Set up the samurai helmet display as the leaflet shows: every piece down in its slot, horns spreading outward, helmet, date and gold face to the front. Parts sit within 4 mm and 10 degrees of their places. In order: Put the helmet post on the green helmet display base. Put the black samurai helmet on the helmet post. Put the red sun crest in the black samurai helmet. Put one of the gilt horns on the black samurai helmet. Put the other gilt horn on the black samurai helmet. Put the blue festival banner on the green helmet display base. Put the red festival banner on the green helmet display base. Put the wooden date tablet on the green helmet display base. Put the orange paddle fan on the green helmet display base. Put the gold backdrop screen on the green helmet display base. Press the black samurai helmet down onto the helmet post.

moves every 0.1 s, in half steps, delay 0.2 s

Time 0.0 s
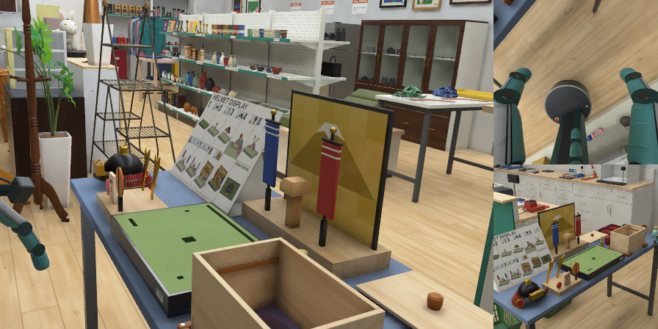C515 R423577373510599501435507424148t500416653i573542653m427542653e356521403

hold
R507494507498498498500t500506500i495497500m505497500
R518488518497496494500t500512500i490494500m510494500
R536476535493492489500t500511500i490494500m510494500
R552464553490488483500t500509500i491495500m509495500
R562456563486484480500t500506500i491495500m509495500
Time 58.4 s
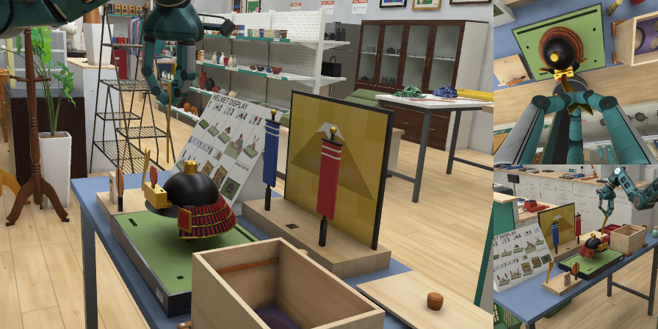C515 R468531454497600501481500402000t500494650i505503651m491505652e405498433

R501520496500488500500
R498510498
R498504500
R500502500500500500500
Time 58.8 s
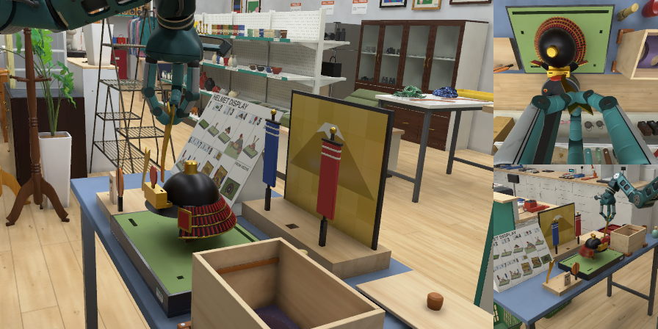C515 R469538453496600500498499400000t500494650i505503651m491505652e407496432

R500502500
hold
hold
hold
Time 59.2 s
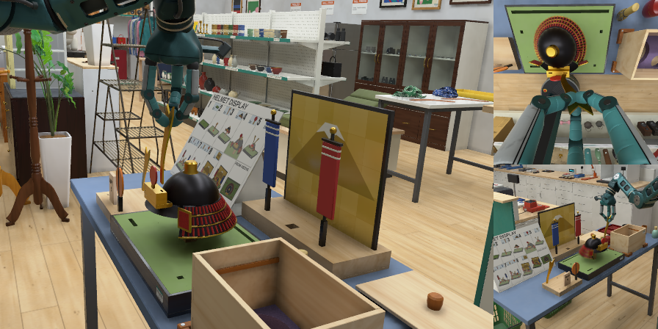C515 R468539453496600499498499400000t500494650i505503651m491505652e406496432

hold
R500500500
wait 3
R500506500500498500500
R500512500500496502500
R500514500
R502510500
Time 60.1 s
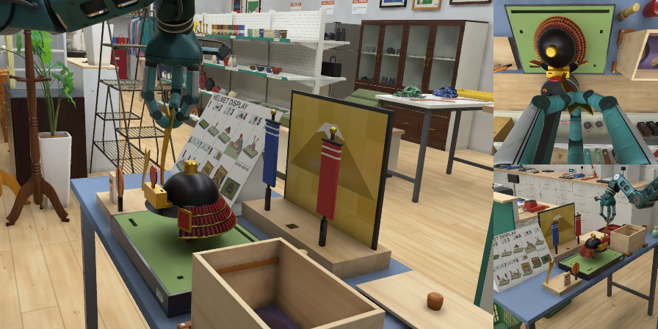C515 R469540453496600499499499400000t500494650i505503651m491505652e406496432

R500510500
R500508500
R498506500
hold
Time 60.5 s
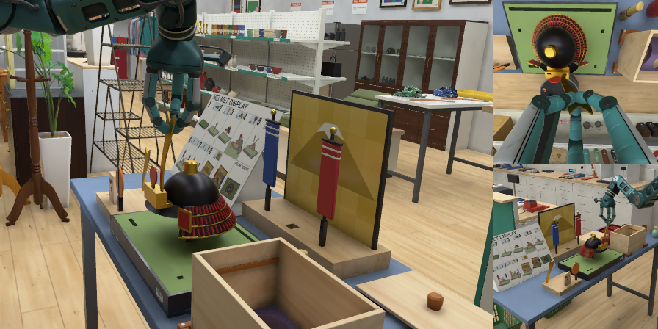C515 R469542453495600499500499400000t500494650i505503651m491505652e407496432

R500502500
hold
hold
hold
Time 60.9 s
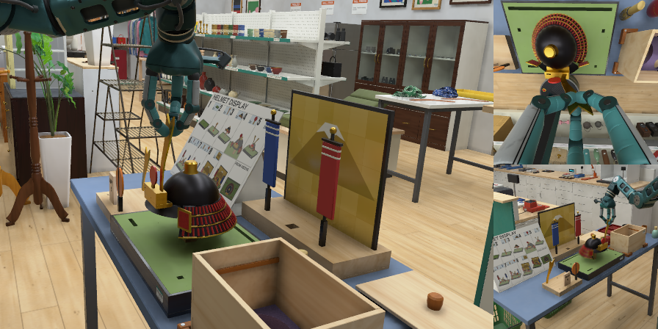C515 R469543453495600499500499400000t500494650i505503651m491505652e406496432

hold
R500506500
R502514500500500502500
R504518501
R504516502498500502500
R502514502
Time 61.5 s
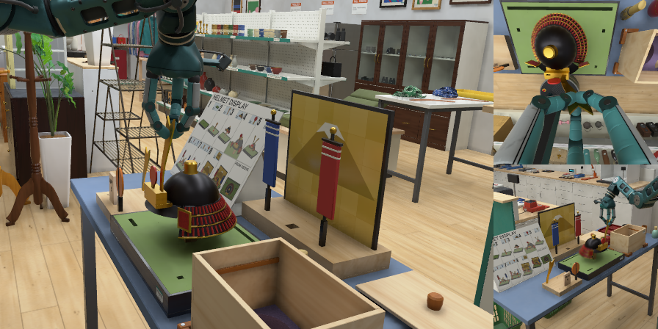C515 R469545453494600499500499400000t500494650i505503651m491505652e407496432

R500508500
hold
hold
R500500500
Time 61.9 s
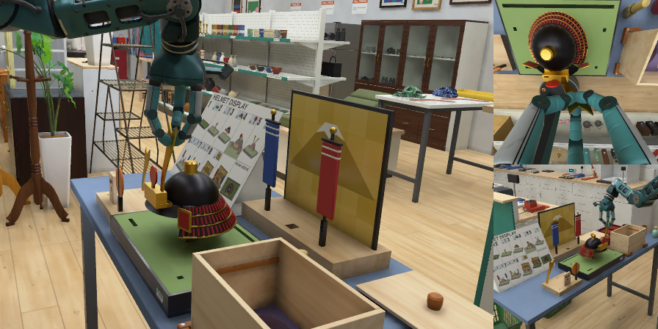C515 R469548453494600498500498400000t500494650i505503651m491505652e407495433

hold
Rt500520487i474485477m530482475
Rt500513491i481489484m523487482
Rt500500498i496498496m508496494
Rt500491502i508504501m496502500
Rt500490502i510505502m494503500
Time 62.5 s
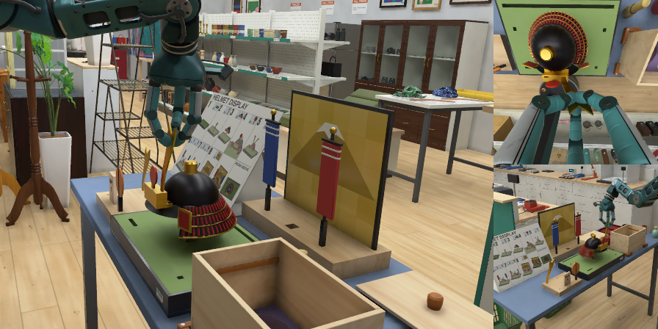C515 R469548453494600498500498400000t500493650i505503651m491505652e407495433

Rt500490503i510506503m494503501
Rt500496501
Ri501501500m499501500
Rt500501500
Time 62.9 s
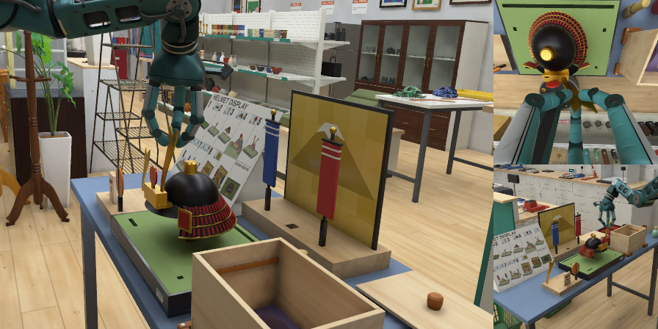C515 R469548453494600498500498400016t500484652i514508652m486508652e407495433

hold
hold
R500488500t500496500i503502500m497502500
R500474500
R500456500
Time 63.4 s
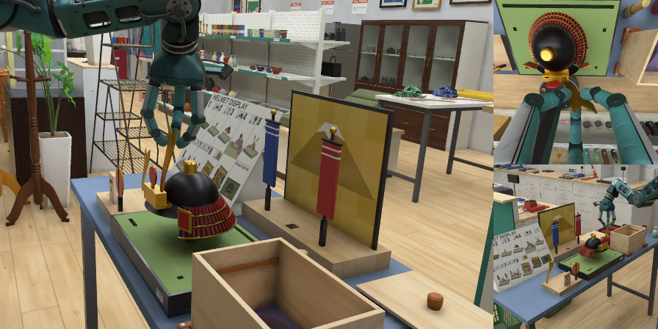C515 R469548453494600498500498400018t500483653i515509652m485509652e407495433

R498448500
R500452500
R500466500
R500482500
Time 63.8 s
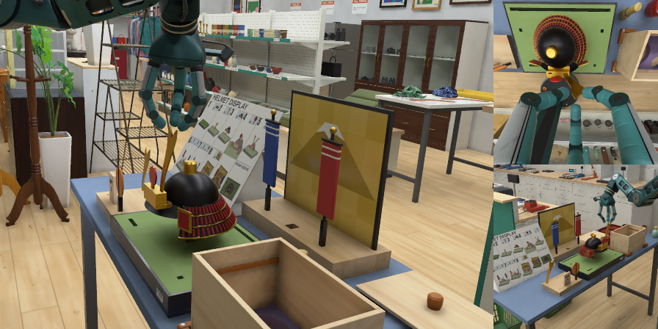C515 R469539453494600498500498400025t500479653i518510652m482510652e408494433

hold
hold
hold
B501500503
B504500510
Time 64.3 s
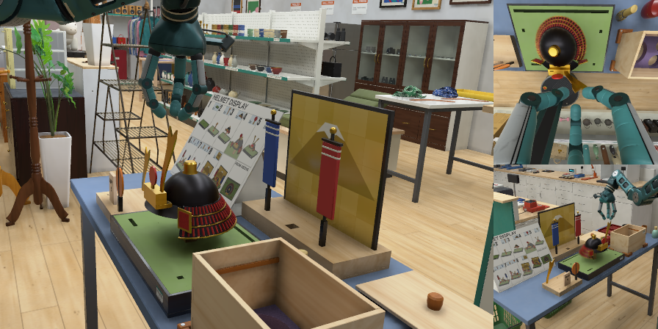C515 R469535453494600498500498400025t500479653i518511653m482510652e409493433

B507500522
B511500534
R502502502 B515501545
R501502504 B519501554
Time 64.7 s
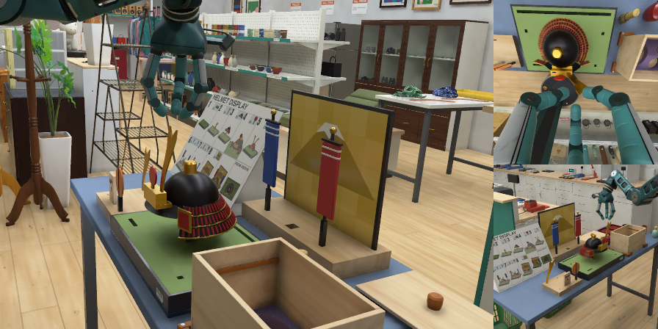C515 R470535457494600498502498400025t500479653i518511653m482510652e410493435

B522501562
R502500502 B524501569
B526502576
R500500502 B528502581
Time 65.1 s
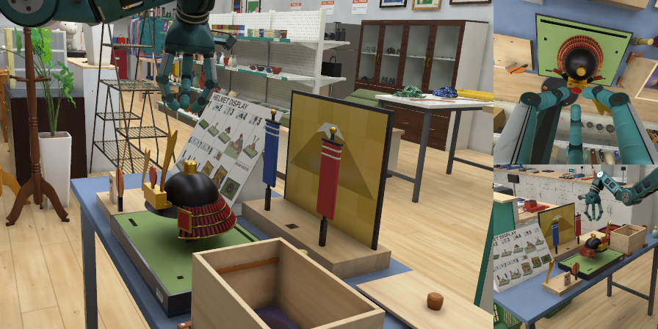C515 R472535478494600497517498402025t500479653i518511653m482510652e416493447

B529502582
B528502582
B528502582
B527502579
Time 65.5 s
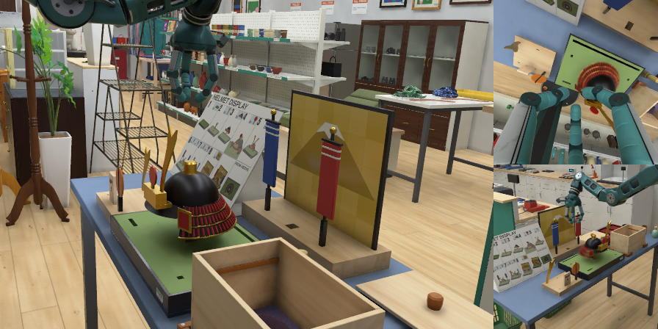C515 R469535510495600496539498408025t500479653i518511653m482510652e422493467

B526502574
B524502569
B521502561
B518501552
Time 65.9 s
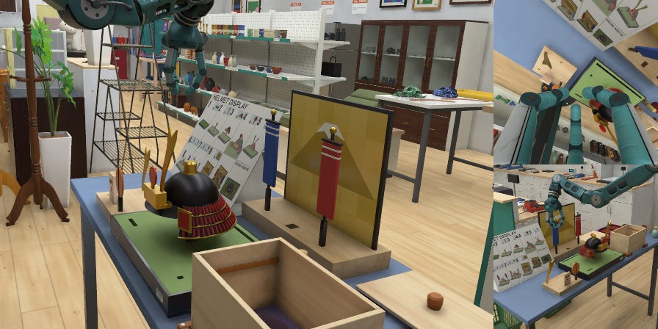C515 R459535541496600495559498419025t500479653i518511653m482510652e422493488

B515501541
R501498496 B511501531
B507501520
B503501509
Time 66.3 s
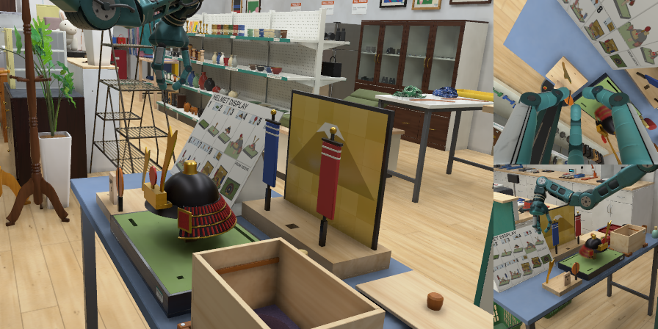C515 R448535560497600494571498429026t500479653i518511653m482510652e420493503

R501498496
hold
hold
hold
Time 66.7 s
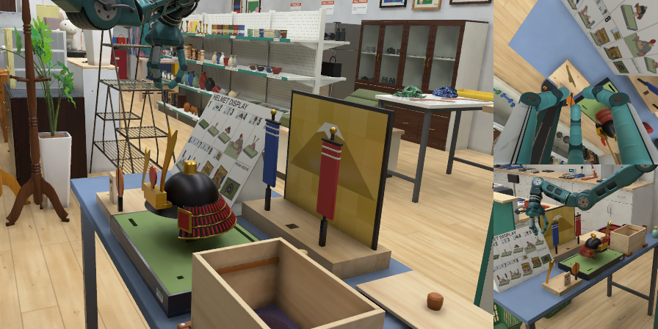C515 R446535564497600494573498432026t500479653i518511653m482510652e420493506

hold
R497514494504498502500 B500500500
R492530485512494504500
R487552474519492507500
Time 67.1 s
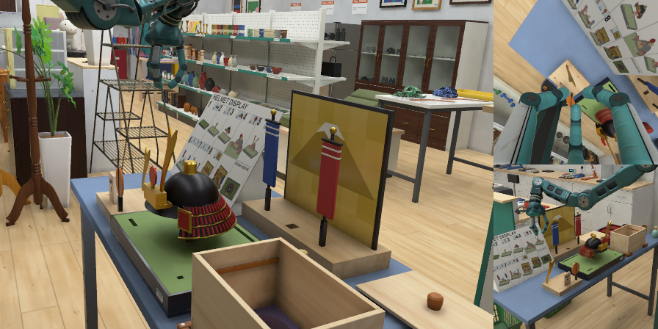C515 R446535564497600494573498432026t500479653i518511653m482510652e420493506

R482568467525488509500
R477588459531486510500
R476598454537484511500
R477594459533486510500
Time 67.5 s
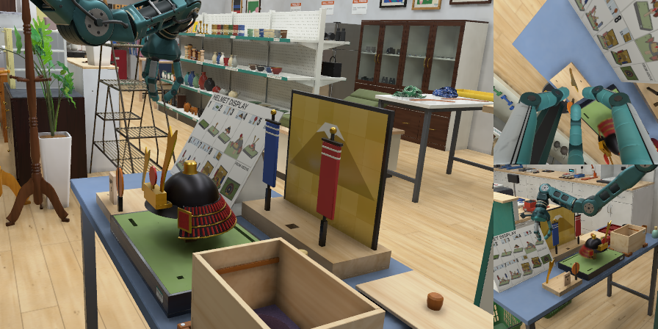C515 R443545560493600506577509437026t500479653i518511653m482510652e417502497

R482580469527488508500
R488560480520492505500
R494540487512494504500
R497520494
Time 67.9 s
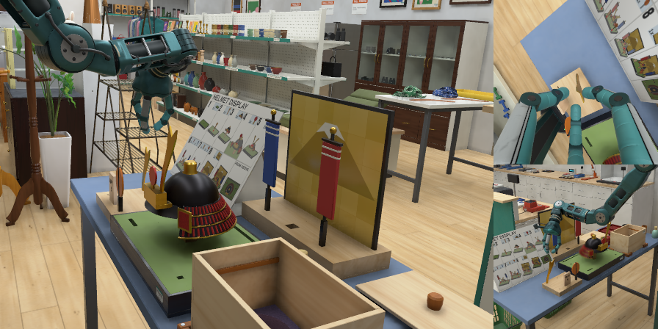C515 R438563552485595527582528449026t500479653i518511653m482510652e412514484

hold
hold
hold
R500514500502500500500
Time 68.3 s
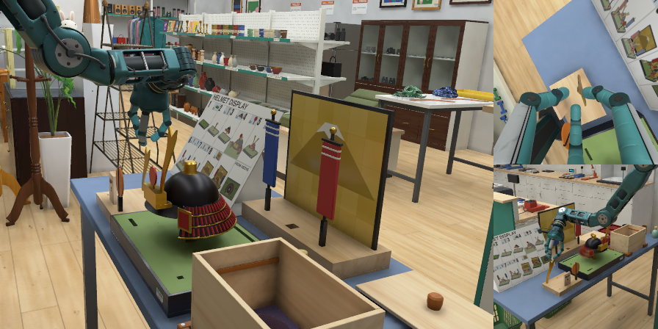C515 R437569551482593532582532453026t500479653i518511653m482510652e412515482

R500528498502498500500
R499544496502498500500
R500548498t500503500i498499500m502499500
R500546500t500506500i496497500m504498500
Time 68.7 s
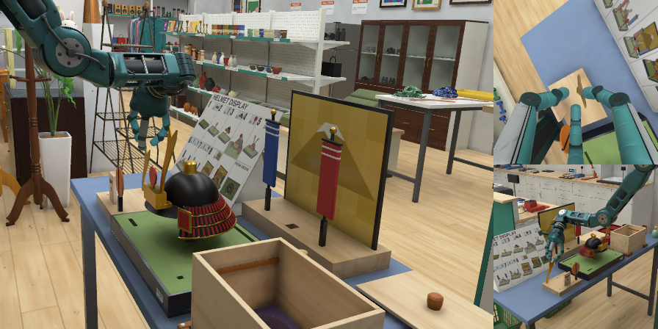C515 R437573550482593533583532454026t500479653i518511653m482510652e412515482

R502534500
R500518500t500506500i495497500m504498500
Rt500505500i495497500m504498500
Rt500505500i495497500m504498500
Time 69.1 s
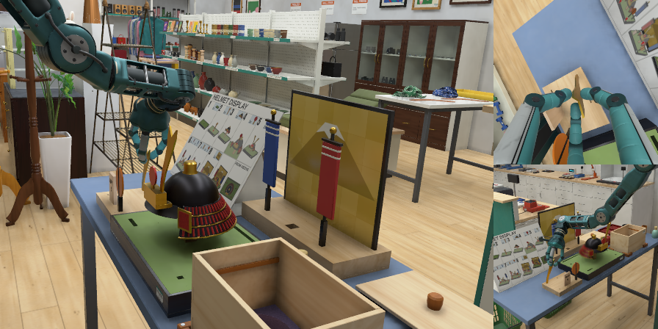C515 R437581550482593533583533454017t500484653i515509653m485509652e414513483

Rt500506500i495497500m504497500
Rt500506500i495497500m504497500
Rt500500499i499500499m505497500
Rt500499499m505497500
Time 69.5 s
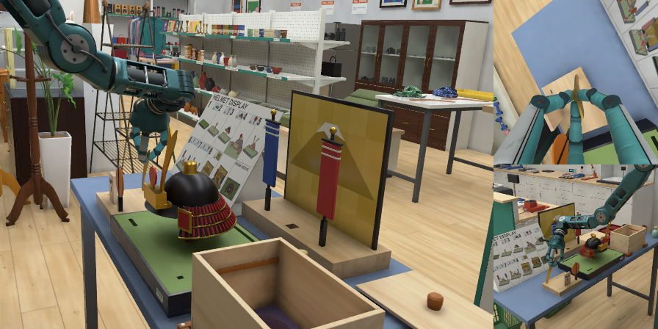C515 R437581550482593533583533454006t500490653i510506653m489506653e414513483

Rm505497499
Rt500508497i490494495m507496495
Rt500517492i478487487m517490487
R500498500t500524485i469482476m527485476
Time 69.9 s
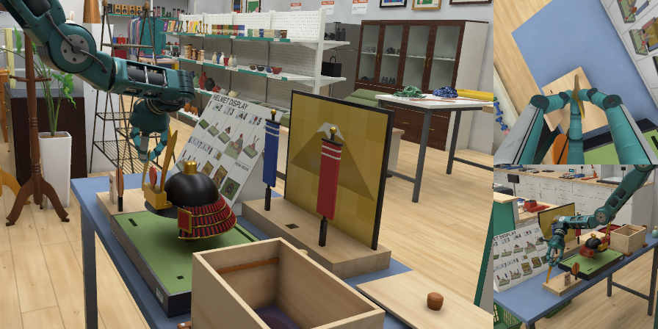C515 R437581550482593533583532454004t500490652i511507653m493504653e414513483

R500482500t500524484i468481474m528484475
R500464498
R500456498
R498460498
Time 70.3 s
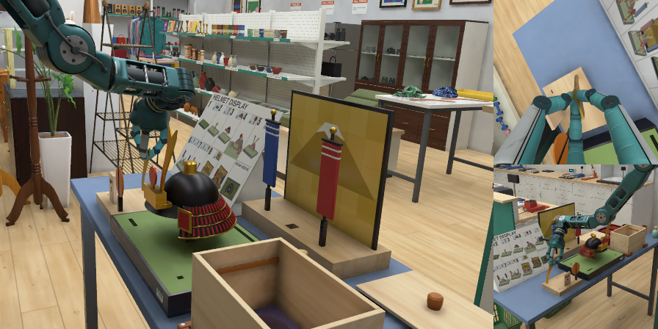C515 R437579550482593533583532454000t500494651i509505652m494503651e413514483

R498476500
hold
hold
hold
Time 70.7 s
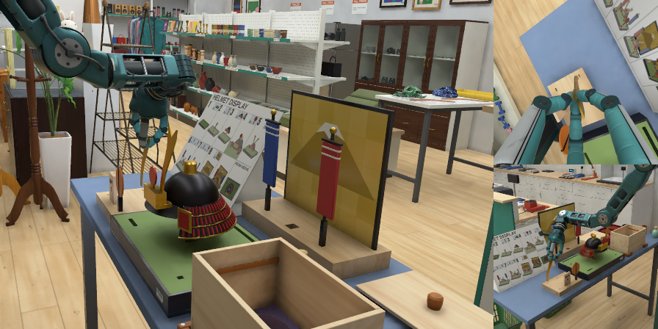C515 R437573550482593533583532454000t500494651i509505652m494503651e412515481

R502496498507498493500
R501492494514496486500
R500488486521494475500
R500484482529490463500
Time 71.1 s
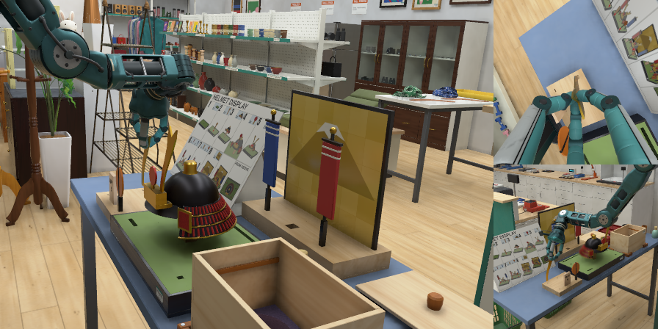C515 R437572550485592536584531456000t500494651i509505652m494503651e411516481

R499482474535484450500
R500478470536478442500
R503476462528472437500
R508476457514466435500
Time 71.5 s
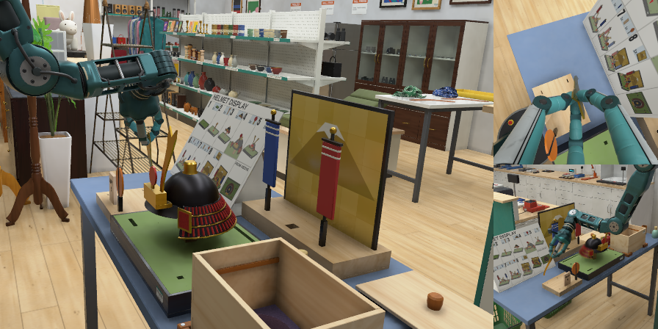C515 R438569546506584554594513469000t500494651i509505652m494503651e401523471

R508476453501464434500
R510476451491464432500
R510476451483464431500
R510476451479466431500
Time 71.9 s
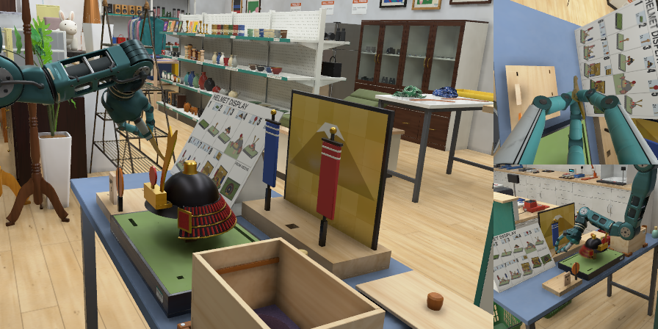C515 R440563537528570565595470492000t500494651i509505652m494503651e389527461

R508476451475468432500
R508476451470470434500
R510474451464470439500
R510474451455470442500
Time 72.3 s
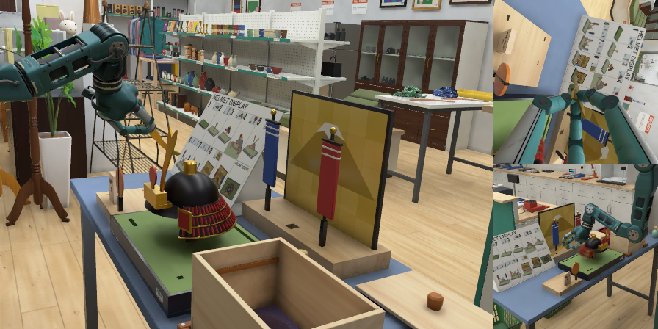C515 R443558527545563564568430521000t500494651i509505652m494503651e380529455

R512474451448470447500
R512474451446470451500
R512474451446470453500
R510474451443472454500
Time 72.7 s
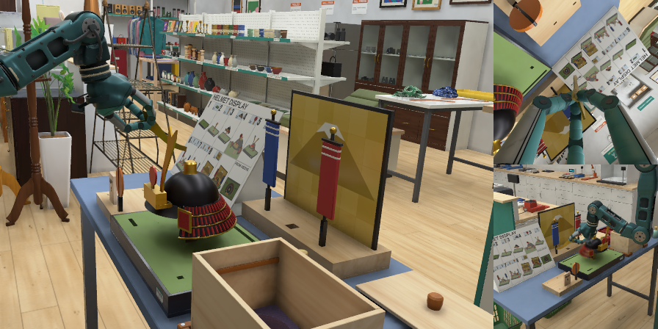C515 R445553516556561555529423557000t500494651i509505652m494503651e375529451

R510474453439472460500
R510474453436470465500
R512476455431470475500
R514476455430470483500
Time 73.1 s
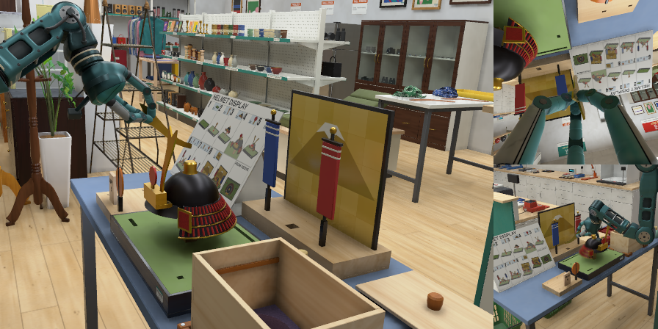C515 R447547505565564542493450586000t500494651i509505652m494503651e373529448

R514476457429470489500
R512476457428468493500
R510476457428466497500
R512476457429466503500
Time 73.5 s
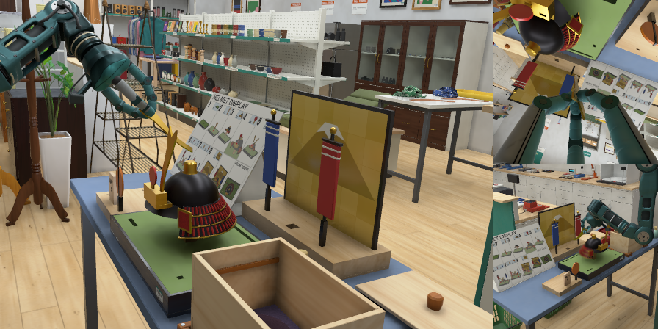C515 R450542496565573523468499595000t500494651i509505652m494503651e374529449

R511478459433466516500
R513482463438468530500
R514488470444474543500
R511494475449480552500
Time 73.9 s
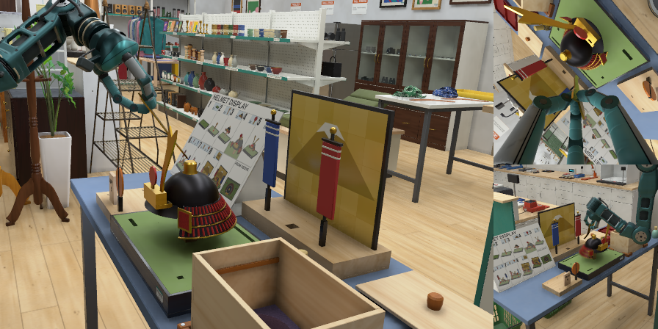C515 R452538486556583500444538574000t500494651i509505652m494503651e376529452

R509498481457484549500
R508500485466488542500
R506502489478494531500
R503502492485496520500
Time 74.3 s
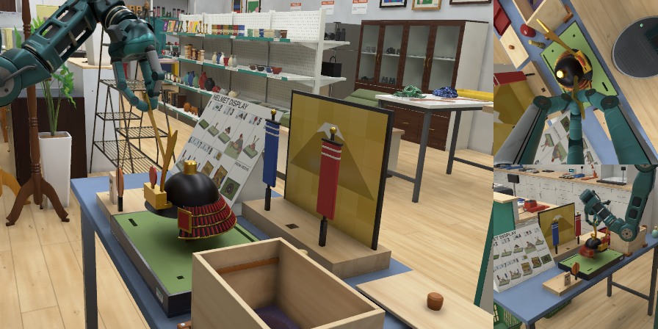C515 R454537481527593476422536552000t500494651i509505652m494503651e386528463

R498506498493498509500
R498506500
R498506500
R500504500
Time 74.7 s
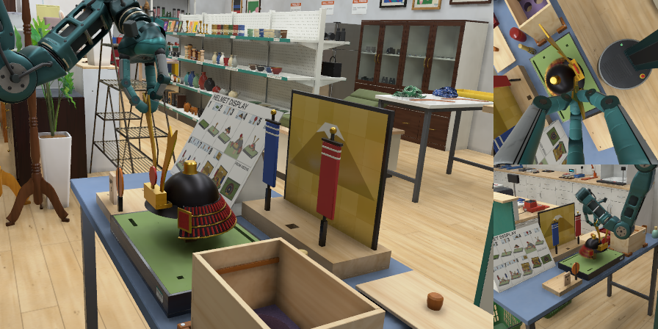C515 R454538479516593468417530546000t500494651i509505652m494503651e391526467

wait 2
R500500500
hold
R500500500
hold
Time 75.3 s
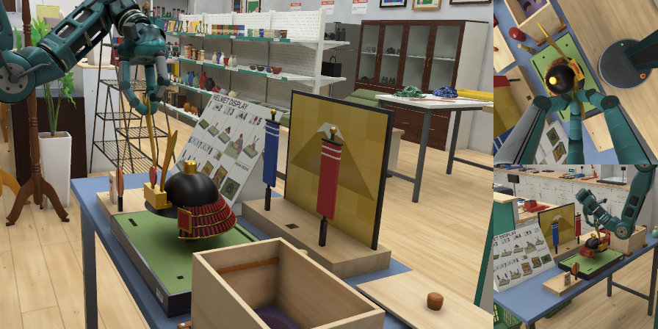C515 R454539479516593468417531547000t500494651i509505652m494503651e391526467

hold
R499506496500500502500
R497510494
R499512496
R500510498
R500510500
